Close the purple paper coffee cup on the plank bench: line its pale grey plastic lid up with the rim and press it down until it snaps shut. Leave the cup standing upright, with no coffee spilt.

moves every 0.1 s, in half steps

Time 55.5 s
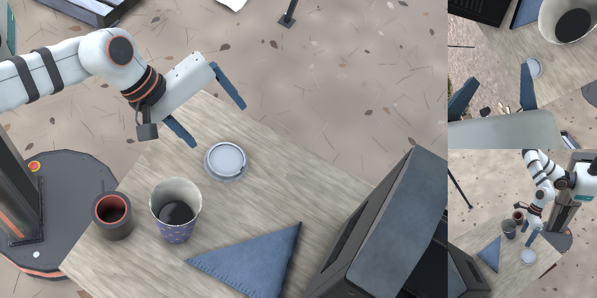C561 R505685354562575477427544447096e411637331

R547558523463452502500
R545568517463452505500
R541576513459454507500
R535580505462458508500
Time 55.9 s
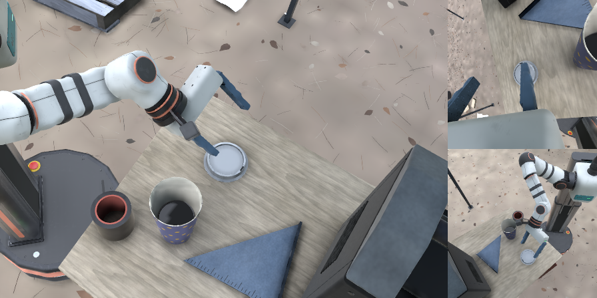C561 R514700357567571479451521415096e422642331

R529580497465462508500
R519568492471470508500
R509550492478480505500
R505530496487488503500
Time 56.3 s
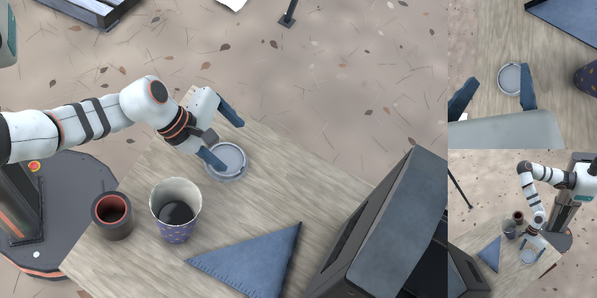C561 R518714356567571478468501405096e430648331

hold
hold
hold
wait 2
R498498504
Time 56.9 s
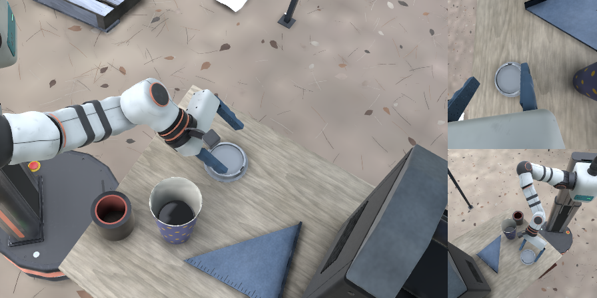C561 R518714356567571478469500405096e431648331

hold
hold
R498500501
R498510501
R498522501
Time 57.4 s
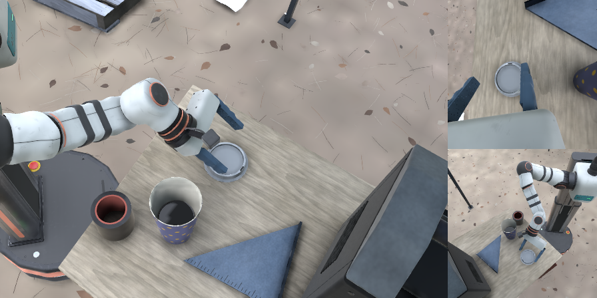C561 R518715356567571478469500405096e431649331

R500536503
R498542504
R498538504
R498528501
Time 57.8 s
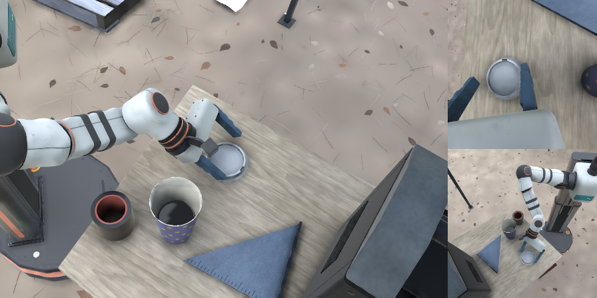C561 R518724356567571478469500405096e434652331

R498518501
R498512504
hold
hold
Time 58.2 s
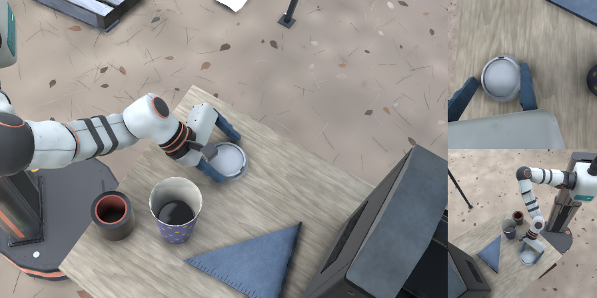C561 R518727356567571478469500405096e436652332

hold
R498498501500500500490
hold
hold
hold
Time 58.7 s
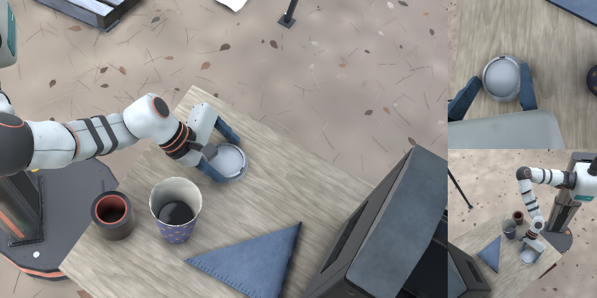C561 R518727356567571478469500405089e436653332

hold
hold
R498498501500500500496
R498496501
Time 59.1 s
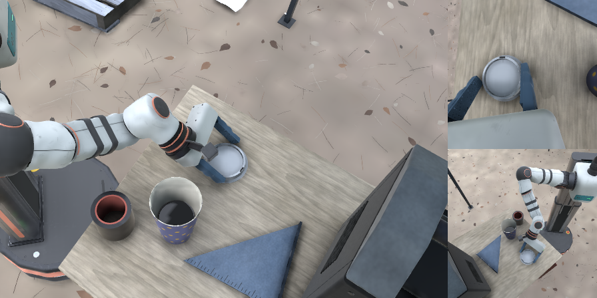C561 R518726356567571478469500405089e435653332

R498486501
R497472503
R494452499
R492432494
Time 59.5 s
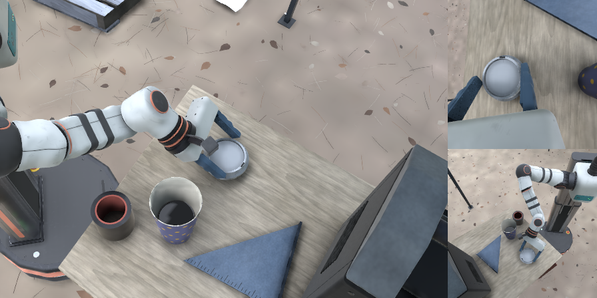C561 R518720356567571479470500405089e432652330

R491434489
R488454489
R491476492
R497492497
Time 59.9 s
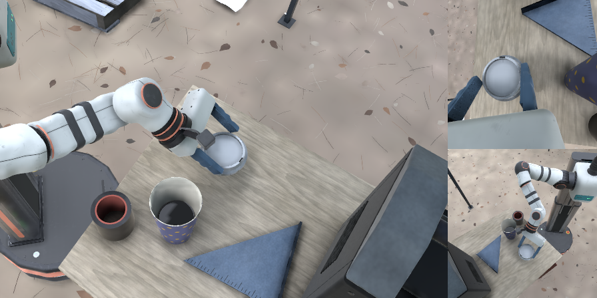C561 R516710353567571479470500405089e426653326

hold
hold
hold
R493480498500506500500
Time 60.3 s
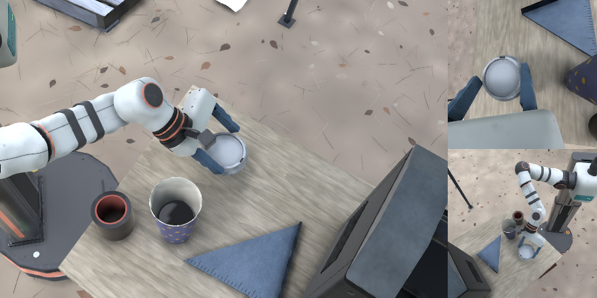C561 R516710353567571478469500405089e426653326

R487458493500512500500
R479438486500520500500
R472428481500528500500
R467428475500532500500
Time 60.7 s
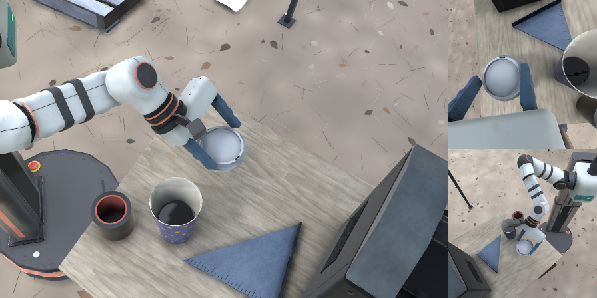C561 R511696349563571468453501412089e422645329

R463434471498532501500
R460440463498534501500
R457448457500534500500
R455460454500530500500
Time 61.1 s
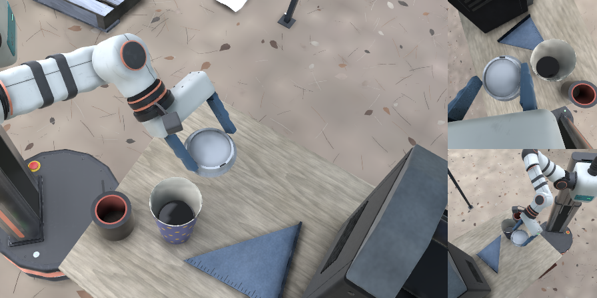C561 R503684341553571454434501425089e415637332

R458472454497524500500
R468486464497518500500
R481496477498510501500
R492498491498504501500
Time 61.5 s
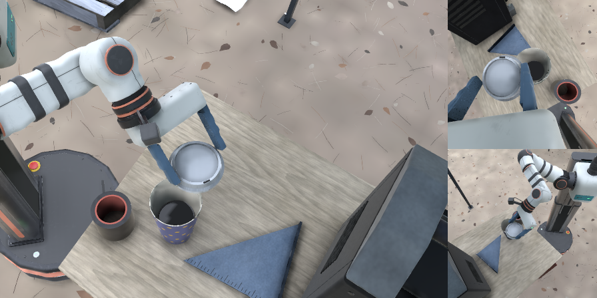C561 R497681333548571448426500432089e413645326

hold
hold
hold
hold
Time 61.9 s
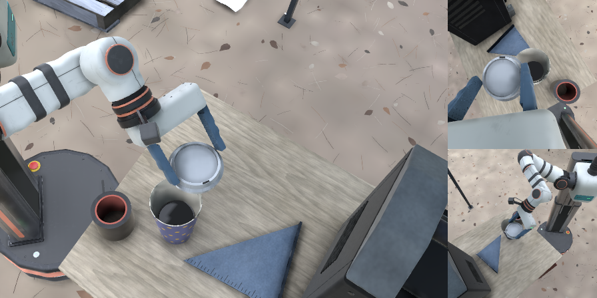C561 R497681333547571448426500433089e413646325

R488500494500512500500
R475500485500528500500
R466500481500542500500
R464502481500550500500
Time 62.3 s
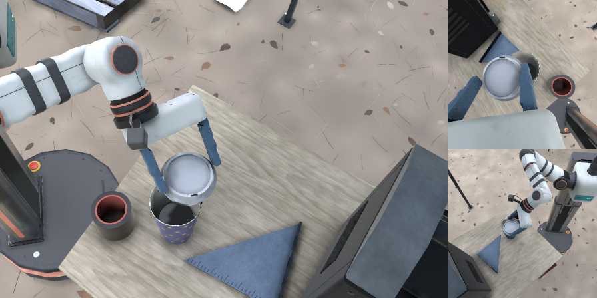C561 R491682329534571438412500452089e413641329

R463508483500552500500
R467516485500546500500
R480524488500528500500
R491526495500512500500
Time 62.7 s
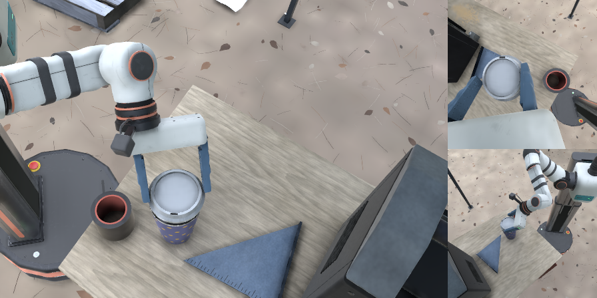C561 R486686326515571431402500479089e416635334

R496516498
hold
hold
hold
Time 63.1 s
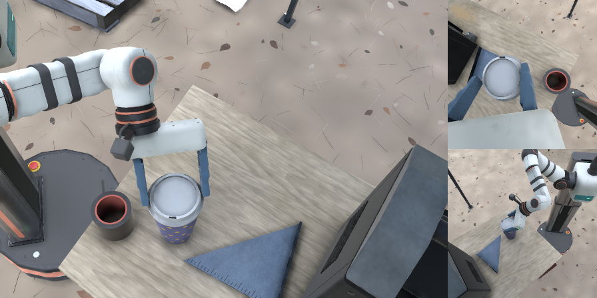C561 R485687325515571431402500479089e417637333

hold
R500500503
hold
R500502503
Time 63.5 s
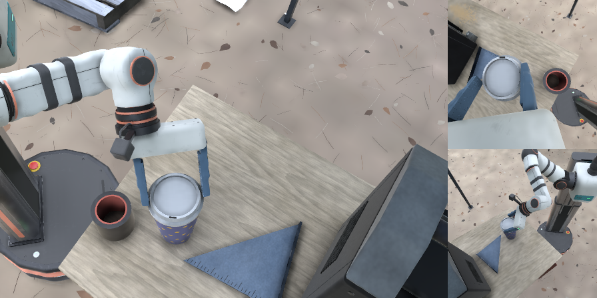C561 R485687325515571431402500479089e417637333

R500504503
R500504503
R500504503498500501500
R498506501500500503500
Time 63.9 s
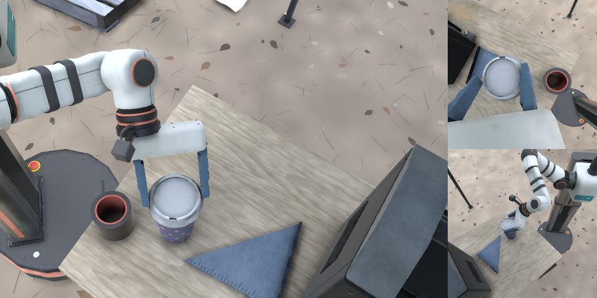C561 R485689325515571431402500479088e417637332

R500510503501498504500
R500518503504498507500
R498524504505498509500
R497528503506498513500
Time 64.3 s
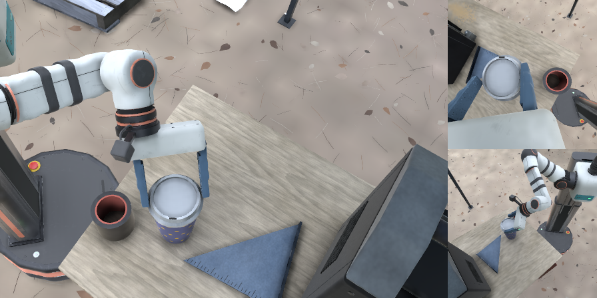C561 R485689326515571431402501479089e418638332

R500530503
R500528503
R500522503503498513500
R501514502500498510500
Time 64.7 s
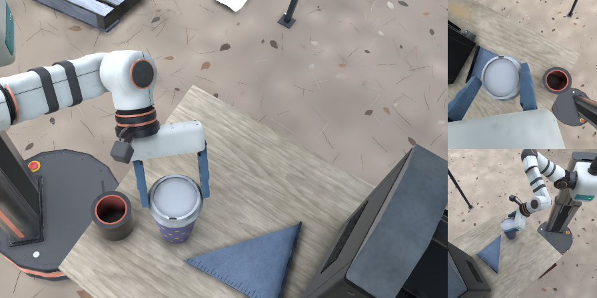C561 R485689326515571432402501479090e418638332

R500504500499498506500
R502496499500500503500
R501488502498500501500
R500484503
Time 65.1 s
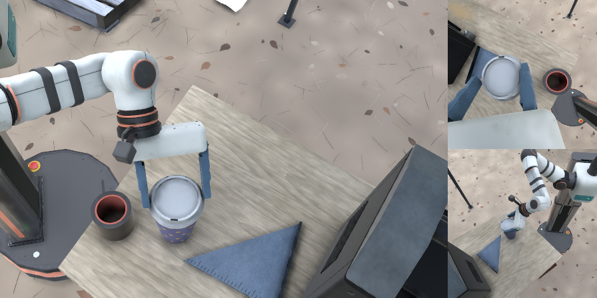C561 R486689325514571431402499479090e417638332

R498484504
hold
hold
hold
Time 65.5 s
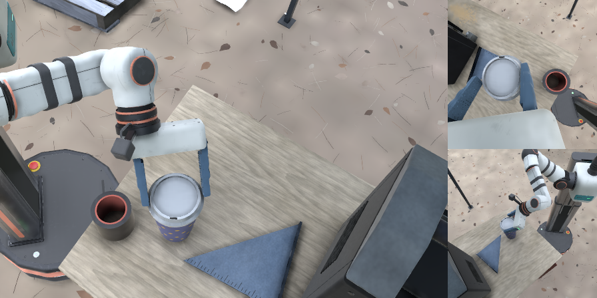C561 R485687325515571431402500479089e417637333

hold
hold
R498500504500500500511
R498500504
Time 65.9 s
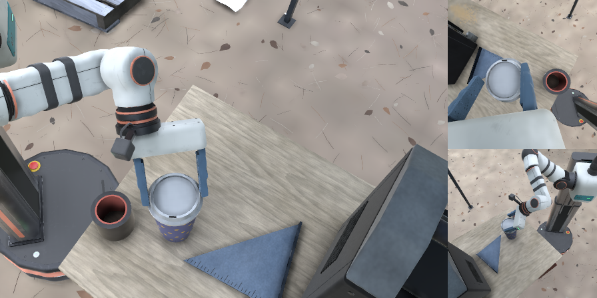C561 R485687325515571431402500479085e417637333

hold
hold
R500496503
R497484503
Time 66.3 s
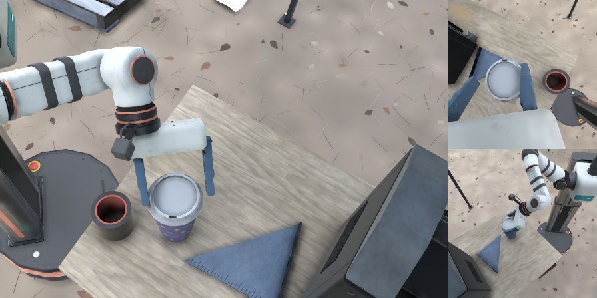C561 R485687325515571431402500479096e417636333

R497470503
R497452503
R498440504
R498438504
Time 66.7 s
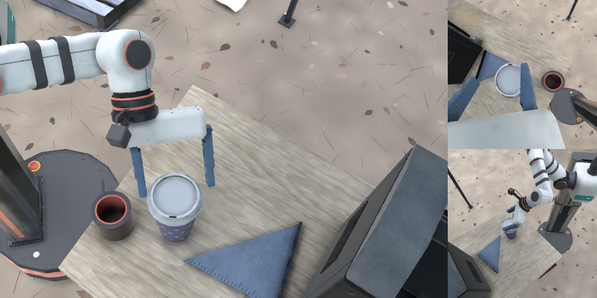C561 R485676325515571431402500479096e413629339

R498444504
R500456503
R501470502
R501486502
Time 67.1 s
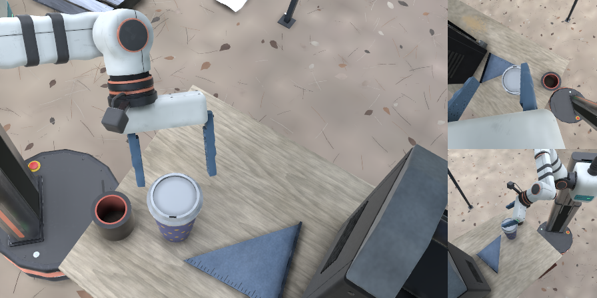C561 R485668325515571431402500479096e411624346

R498496501
hold
hold
hold
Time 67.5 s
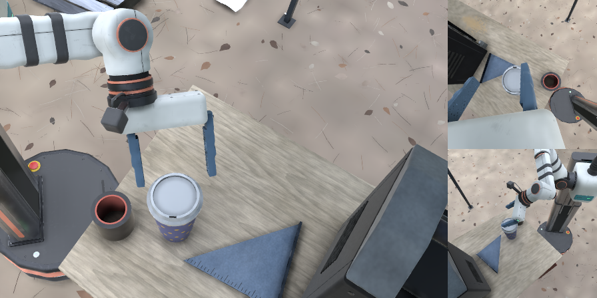C561 R485668325515571431402500479096e410624346

hold
hold
hold
hold
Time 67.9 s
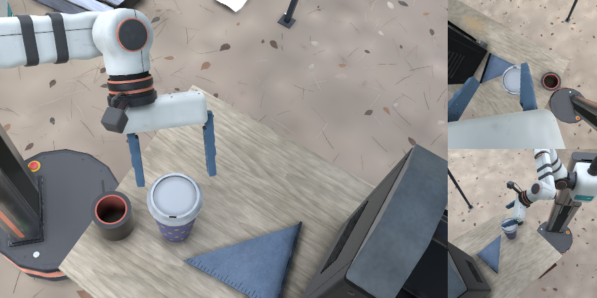C561 R485668325515571431402500479096e410624346

hold
hold
hold
hold
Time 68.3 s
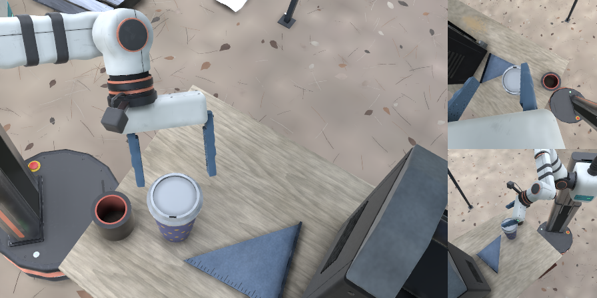C561 R485668325515571431402500479096e410624346

done
